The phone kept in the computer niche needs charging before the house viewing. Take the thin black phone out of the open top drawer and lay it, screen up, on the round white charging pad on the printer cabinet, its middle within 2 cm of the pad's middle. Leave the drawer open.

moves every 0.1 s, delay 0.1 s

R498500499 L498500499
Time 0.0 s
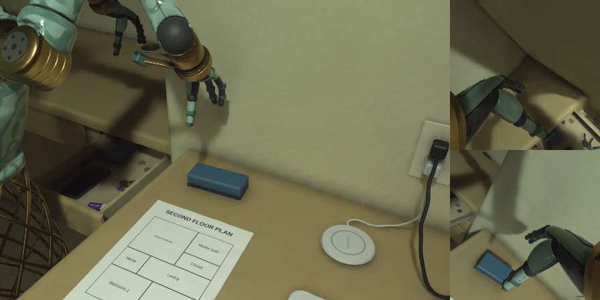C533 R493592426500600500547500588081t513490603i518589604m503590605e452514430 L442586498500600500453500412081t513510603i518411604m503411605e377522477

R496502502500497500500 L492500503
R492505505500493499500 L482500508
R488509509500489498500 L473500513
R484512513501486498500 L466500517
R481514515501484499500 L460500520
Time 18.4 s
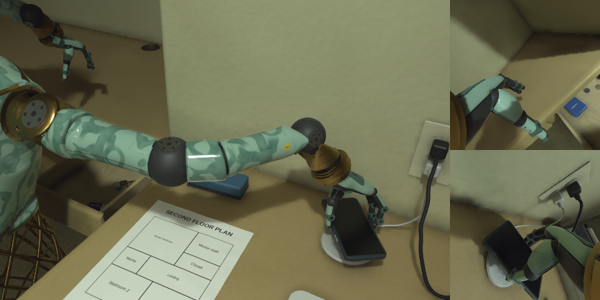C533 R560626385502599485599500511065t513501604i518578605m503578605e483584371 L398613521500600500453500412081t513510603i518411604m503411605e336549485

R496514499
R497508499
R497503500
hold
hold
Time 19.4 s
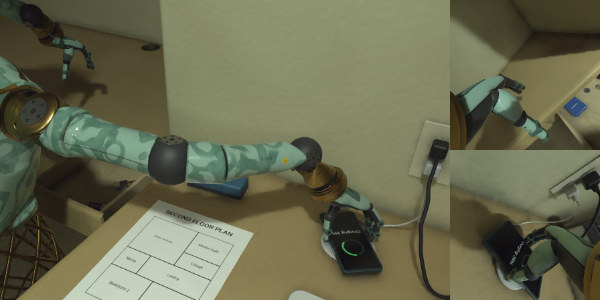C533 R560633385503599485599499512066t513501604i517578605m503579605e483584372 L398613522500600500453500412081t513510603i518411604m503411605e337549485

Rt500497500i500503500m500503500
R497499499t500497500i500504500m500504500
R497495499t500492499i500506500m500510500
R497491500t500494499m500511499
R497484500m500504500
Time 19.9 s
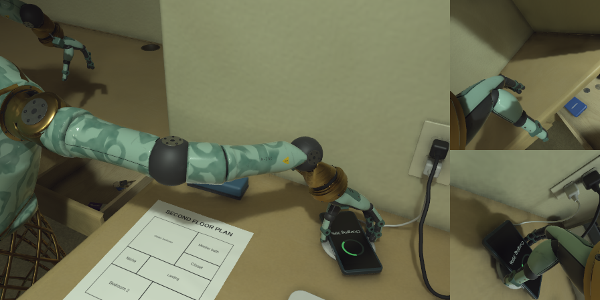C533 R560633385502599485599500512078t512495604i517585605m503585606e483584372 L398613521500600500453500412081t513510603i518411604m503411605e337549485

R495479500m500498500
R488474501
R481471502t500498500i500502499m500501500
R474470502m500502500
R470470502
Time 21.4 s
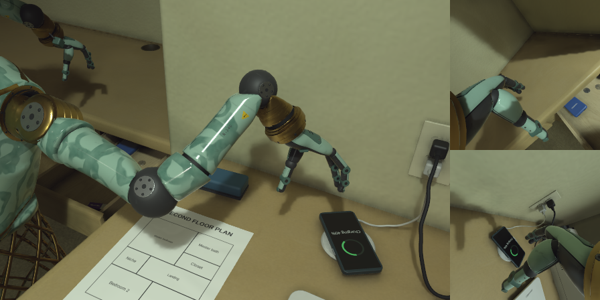C533 R539606387502599485599500512081t512489603i517589604m503590605e477591363 L398613521500600500453500412081t513510603i518411604m503411605e337549485

hold
R499500500
hold
hold
hold
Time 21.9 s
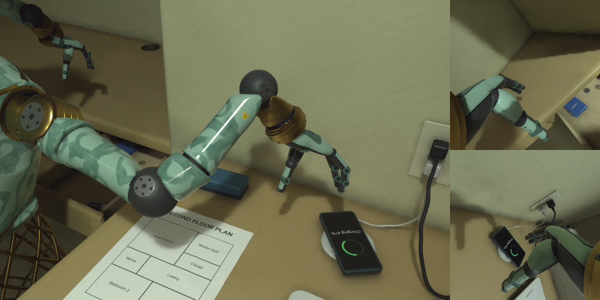C533 R540606387502599485599500512081t512489603i517589604m503590605e477591363 L398613521500600500453500412081t513510603i518411604m503411605e337549485

hold
hold
hold
hold
hold
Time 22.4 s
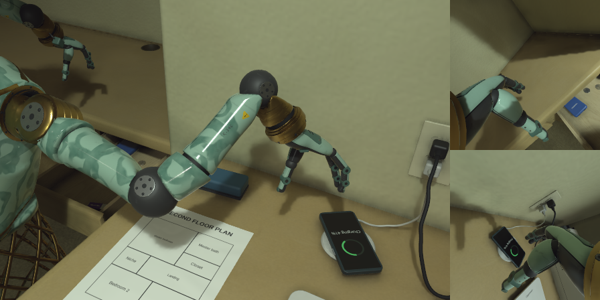C533 R540606387502599485599500512081t512489603i517589604m503590605e477591363 L398613521500600500453500412081t513510603i518411604m503411605e337549485

hold
hold
hold
hold
hold
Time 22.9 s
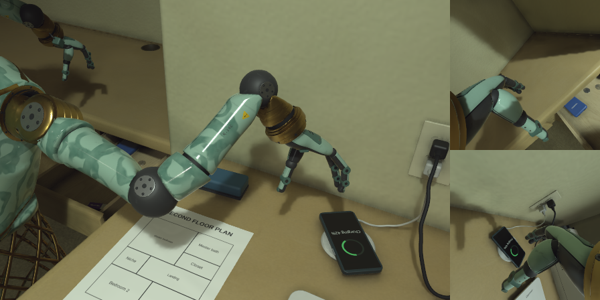C533 R540606387502599485599500512081t512489603i517589604m503590605e477591363 L398613521500600500453500412081t513510603i518411604m503411605e337549485

hold
hold
hold
hold
hold
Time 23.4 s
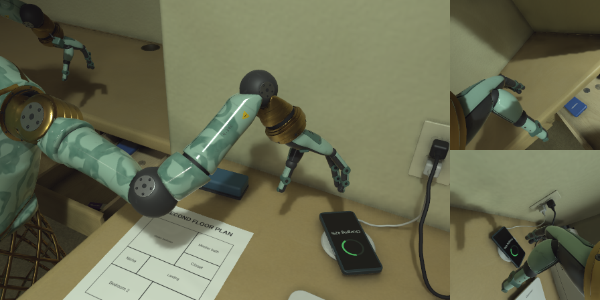C533 R540606387502599485599500512081t512489603i517589604m503590605e477591363 L398613521500600500453500412081t513510603i518411604m503411605e337549485

done
